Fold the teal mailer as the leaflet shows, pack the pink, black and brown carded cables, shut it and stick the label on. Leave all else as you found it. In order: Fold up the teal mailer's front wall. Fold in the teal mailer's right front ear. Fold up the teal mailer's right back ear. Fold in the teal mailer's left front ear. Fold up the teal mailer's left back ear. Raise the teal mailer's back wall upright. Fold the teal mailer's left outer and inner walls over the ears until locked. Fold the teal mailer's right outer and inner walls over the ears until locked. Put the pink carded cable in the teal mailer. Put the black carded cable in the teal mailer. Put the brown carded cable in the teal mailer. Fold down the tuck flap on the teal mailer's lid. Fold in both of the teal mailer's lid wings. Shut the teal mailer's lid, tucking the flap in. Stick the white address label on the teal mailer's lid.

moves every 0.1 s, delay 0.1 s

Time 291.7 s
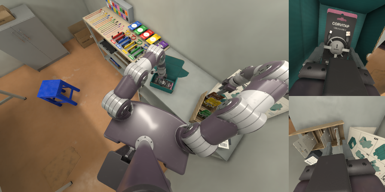C569 R648665322502600498556501583035e607561289 L548711370519598492460501408079e516594346

hold
hold
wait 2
R498499500
R497499501
hold
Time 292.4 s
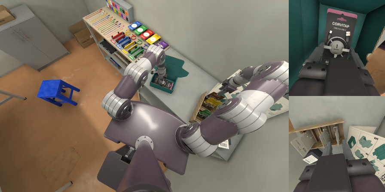C569 R648666322502600498555501583035e607561289 L548711370520598492460501408079e516594346

hold
hold
R499505499 L498500499500500500515
R498512500 L498499499
R498520500500501500500 L498491499
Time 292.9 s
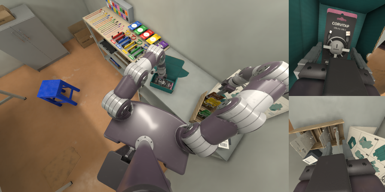C569 R648668323502600498555501583035e608563290 L548711370519598492460500408094e516594346

R498524500501502499500 L499480498
R498522499 L499468498
R498515499 L498459497
R498508499500500500500 L498455497
L498458498
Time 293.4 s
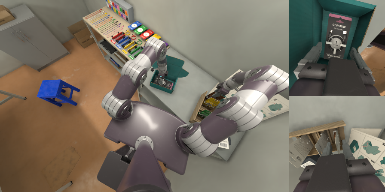C569 R647679322503600498557500582035e610570292 L548694369520598493460501408094e514578343

L498474498
hold
hold
L499499500
R498499499500500500465
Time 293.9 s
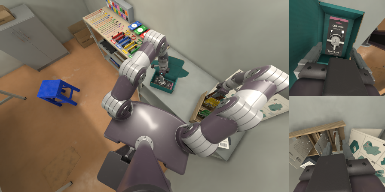C569 R647679323503600498557500582035e610570292 L548687369519598492460501408094e513573341

R498498499 L497496499499501497500
L495493498497502493500
L493489499496503488500
R498498498 L492485499495503485500
R498488498 L492484499494504484500
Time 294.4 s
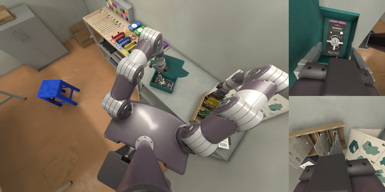C569 R647678323503600499556500583001e610569292 L546683369534593486457502410094e507571344

R498476499 L492484499494504483500
R498461499 L492484499495504483500
R497451499 L491484498495504483500
R494449501 L492484498494504484500
R489453505 L492485498494504484500
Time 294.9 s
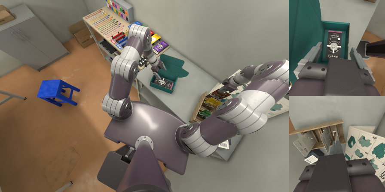C569 R647658323503600498557500582000e604556287 L543674369559576474452507412094e495572349

R476470515 L493486499494504483500
R462488524 L493486499494504484500
R455497529 L493488499495503487500
R456499528500501501500 L494490499497502490500
R463501520500507505500
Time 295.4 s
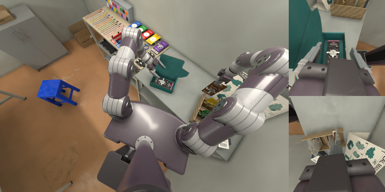C569 R629650335503600497557500582000e593551291 L540668368575556464450512414094e487577353

R471503512500512508500
R475504509500515510500
R475504509500516511500 L501499499
R475504509500516511500
R475504509500516511500
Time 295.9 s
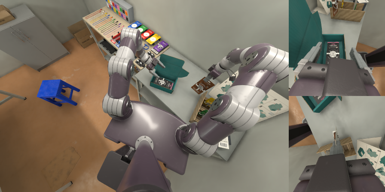C569 R614653341485599498576512564000e591553296 L539667369575555464450512415094e487577353

R475504509500516511500
R475503509500516510500
R475504509499516510500
R475504509499516511500
R475504509500516511500
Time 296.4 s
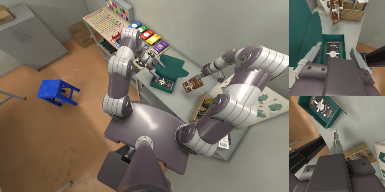C569 R601655347467594504587529539000e591556298 L540667369575555464450512415094e487577353

R475504509500516511500
R475504508500516510500
R475504508500516510500
R475503509500516511500
R476503509500515511500
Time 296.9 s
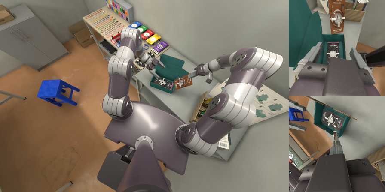C569 R588658352453587515588546512000e590558300 L540667369575555464450512415094e487577353

R476504509500515510500
R476504509499516510500
R475504508499516511500
R475503509500516511500
R476503509500516510500
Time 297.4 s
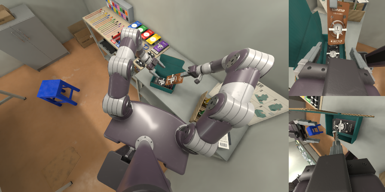C569 R574660357443577529578562487000e587560301 L540667369575555464450512415094e487577353

R477504508500516510500
R481503506500513508500
R486502504500509506500
R493500502500505504500
hold
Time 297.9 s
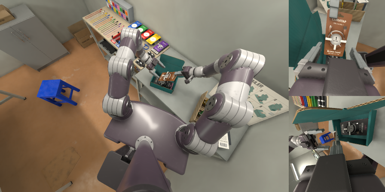C569 R566662361441570541565571472000e584562303 L540667369575555464450512415094e487577353

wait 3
R500499498
hold
hold
L504501498
L508503496
L512505495
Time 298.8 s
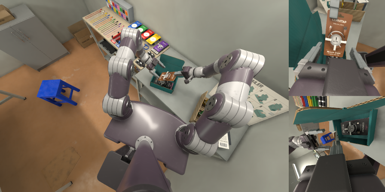C569 R566662360441570541565571472000e585562303 L541668368575555464450512415094e489578353

L514506495
L515507493
L514508493
R500499498 L511507494
L507505495
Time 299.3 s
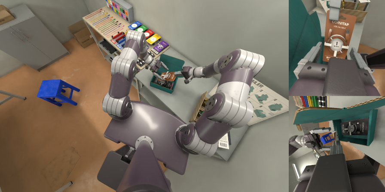C569 R566662360441570541565571472000e584562303 L548672366575555463449512415094e494581353

L503502497
hold
hold
hold
hold
L500499499500500499481
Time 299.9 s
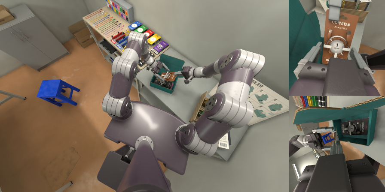C569 R566662360441570541565571472000e585562303 L550673365575555464450512415094e494582353

hold
L500499499500500500500
hold
L500499499500500500493
L500499499500500500504
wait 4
R499500499500500500535
hold
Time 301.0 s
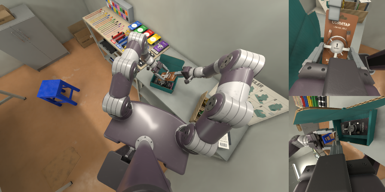C569 R566662360441570541565571472001e584562303 L550673365575554463449513415081e494582353

R500499499
hold
R503496497
R507490493
R511486491
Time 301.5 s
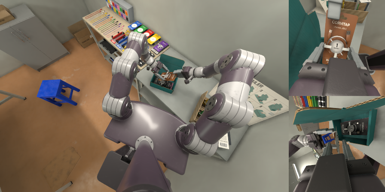C569 R567661360441570541565571472035e585561301 L550673365576554463450512415079e494582353

R512485491
R511485491 L499501499501499502500
R511485491 L499505500502499506500
R509488493501498499500 L498510501503498510500
R505493496502495497500 L498515503505497514500
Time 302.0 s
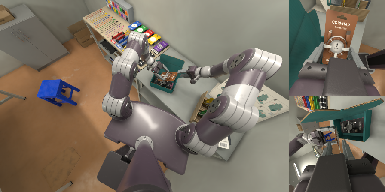C569 R573653356441570541565571472035e588555296 L550675365573559465450511414079e496581352

R502497498504492494500 L497518504506496517500
R501497500506490492500 L497518504507496518500
R501496500507488491500 L497518504507496517500
R502495499508487490500 L497519504506496518500
R502495499508487490500 L497519503506496518500
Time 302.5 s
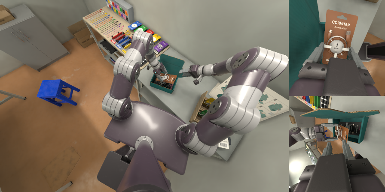C569 R575651355444573538577563491035e586553295 L548686368552582477453505412079e503578348

R502496500508487491500 L497518503506496518500
R502496500508487491500 L497518503506496518500
R502496499508487491500 L498519503507496517500
R502496499508487490500 L498519503506496513500
R502496500508488490500 L497518503503498507500
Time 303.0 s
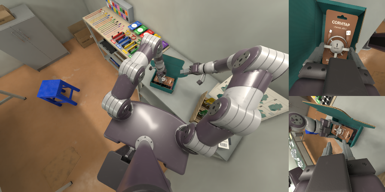C569 R576649355448577536585548521035e584551294 L547696370524597490459501409079e513582345

R501495500507488490500 L497517503501499503500
R501495500507487491500 L498515501
R501496500508487491500 L498512499
R502496500508488491500 L499508499
R502495499508487490500 L500505499
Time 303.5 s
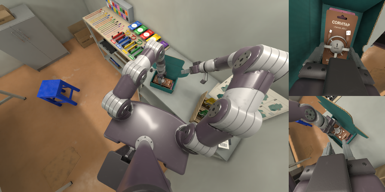C569 R578647356454581535584528547035e583549292 L546705371519598492460500408080e515589346

R502496499508487490500 L499504499
R502497500507488490500
R502496501507488491500 L498503499
R501496501508487491500
R501496500508487490500
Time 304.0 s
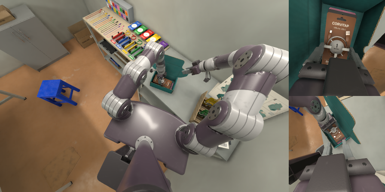C569 R579646357460584537573505568035e581547291 L546706372520598492460500408079e515589347

R501496500507489491500
R501496500505491493500
R500498500503494496500
hold
R499499500
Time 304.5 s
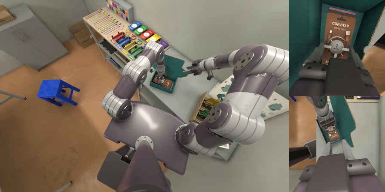C569 R580644357464585539560490579035e580546290 L546706372520598492460500408079e515589347

hold
L498503499
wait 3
R498499501
hold
hold
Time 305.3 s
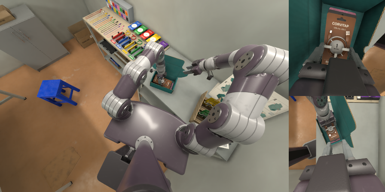C569 R580644357464585539560490579035e579546290 L546706372520598492460500408079e515590347

R499500499
R499499499500500499465 L498503499500501500515
R498496501499500496500
R496493504498500491500 L498501499
R494490505498500486500 L499491499
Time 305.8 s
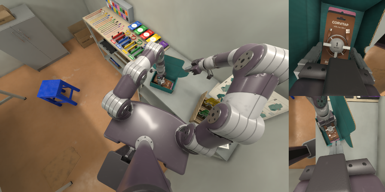C569 R579643358469588537559487580000e577545289 L546707371520598491460500408094e514590346

R493487506498500483500 L498483498
R493486507500501482500 L498474497
R493486508503502483500 L498467497
R492487510506502486500 L499464497
R492490511507502488500 L497464498
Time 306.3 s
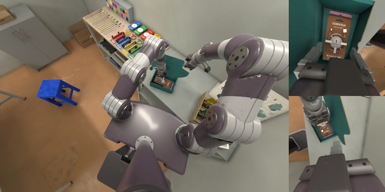C569 R576636363497592540554468578000e567538287 L546693371520598492460501408094e513577344

R492492512508501490500 L488461501498500496500
R491494513509501492500 L477458506496500492500
R490496513510501495500 L469459509495500490500
R489497513510500498500 L464463511495500489500
R489497513510499501500 L459472515494500489500
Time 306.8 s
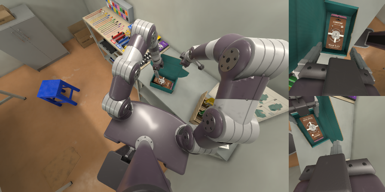C569 R571634370509583554550449570000e561539287 L534672374533593487460501408094e498561344

R490499512509499503500 L456481518494500489500
R490500513509498505500 L454487520495500490500
R490500514508498506500 L453491522495500490500
R491501514506498508500 L456493526495500489500
R491501513505497510500 L464495530495500489500
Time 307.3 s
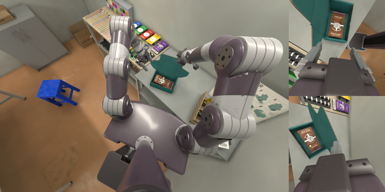C569 R566634379500575566553444564000e562540292 L510664387552583478460500408094e476566352

R491501512504496512500 L486498537496500490500
R491500512503496512500 L507502542496500490500
R492501512501495512500 L517504535497500492500
R492500513499495511500 L516504523498500494500
R491500512497495510500 L514505509
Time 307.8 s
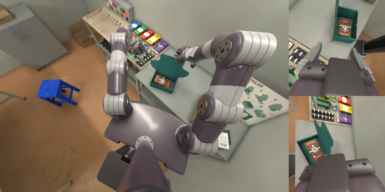C569 R561635386478571567559454567000e566543298 L510665405564571471459500409094e472591360

R490499512496494509500 L512508499
R490499512494494507500 L515513493
R491500512493494505500 L519518491
R491501512492495503500 L520520491
R491500512491496500500 L519518491
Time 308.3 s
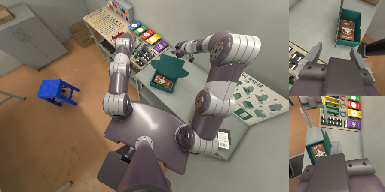C569 R555635394463575555556470577000e567551305 L518674403565571472460500408094e477596361

R493499510493497498500 L515515492
R495500506495499498500 L510510494
L506504495
R500499499499500499500
hold
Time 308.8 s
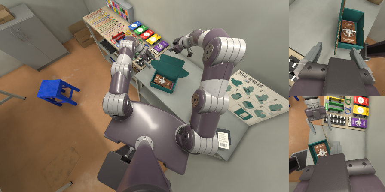C569 R553636397464581547553476581000e566555308 L523679401565571472460500408094e480598360

hold
L500499499
hold
R501499497
R502499497
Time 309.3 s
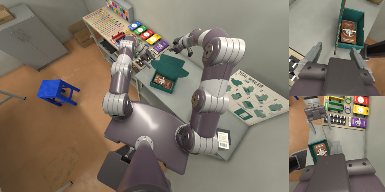C569 R553636397464581547553476581000e566555308 L523679401565571472460500408094e479598360

hold
R501499498
hold
hold
R499504501 L501499499499500500460
R498511504 L502498500498501500460
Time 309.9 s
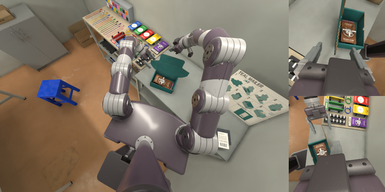C569 R553636397464581547553476581000e566556309 L523679401565571471460500408080e480599360

R496519508 L502498500498501500460
R494523509 L501499499499500501460
R490521502 L501499498500500500461
R485516490501501500500
R483508475 L500498496501500499500
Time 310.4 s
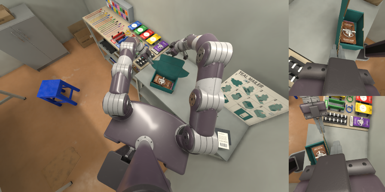C569 R548647399465581547553476581000e563562312 L524679401564570470459498409006e480601360

R484502465 L500498495502499499500
R485505462
R487511466 L500499498501500500500
R489520471
R492525478
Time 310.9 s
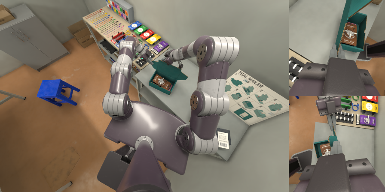C569 R540652383465580549554474580000e559553308 L524679401566570472459502409006e480599361

R497531484
R500533490
R503533497
R504531503
R506527509
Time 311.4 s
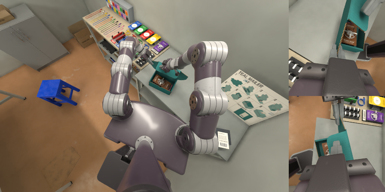C569 R539667381465580549554475581000e559563313 L524679401565570471459501409006e480599361

R507524513
R508517516
R507510514
R503505500500500501500
R498502483500499501500
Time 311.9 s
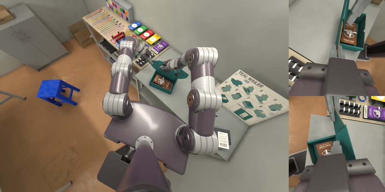C569 R542675386464580547553476581000e561572317 L524679401565570472460500409006e480599360

R496501468499499502500
R500500459499499503500
R516498463499498503500
R533495471499498503500
R542493477499498503500
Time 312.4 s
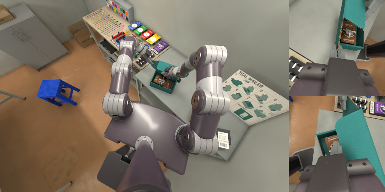C569 R548675369460579546552479583000e568565313 L524679401565570471459500409006e480599360

R544493480499498503500
R544493480499498503500
R543493480498499503500
R540493482498499503500
R534494485499499502500
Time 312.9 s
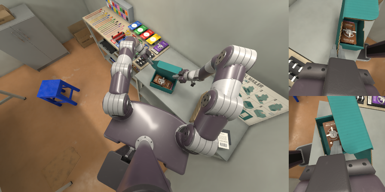C569 R570671358454578543551484584000e585563307 L523679401565570471459500409006e479599360

R520496491
R507498496
hold
hold
hold
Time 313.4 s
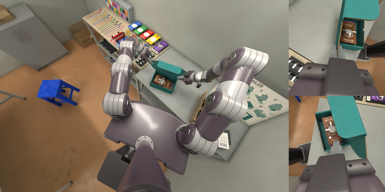C569 R575671356453578542551485585000e589562305 L523679401565570471459500409006e479599360

hold
R500499500 L500498499
hold
hold
L500498498
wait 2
